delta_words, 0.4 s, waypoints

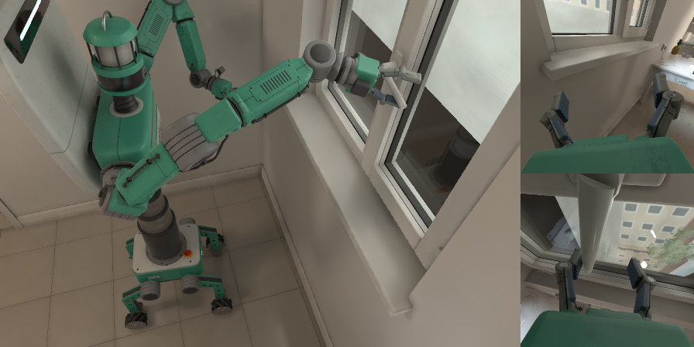R 333 523 698, 95 21 -21, 18 -97 -18, 68. L -70 932 1198, 84 7 -54, -50 -30 -81, 116. Base. Camera 1989, 0 76 65, 100 0 0

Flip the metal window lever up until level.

R left 2 up 40 away 4 tipnear 14 tipright 11 close 4 L down 1 B500500500
